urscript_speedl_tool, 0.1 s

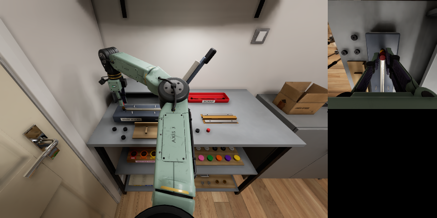R -239 393 559, 0 100 0, 0 0 100, 16. Base. Head 0 38. Camera 509, 0 62 78, 100 0 0

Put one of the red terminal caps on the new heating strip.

speedl(in_tool([0.000, 0.009, 0.022, 0.00, 0.00, 0.00]), a=5)
rq_move(231)
set_base([0.000, 0.000, 0.00])
set_head([0.00, 0.00])
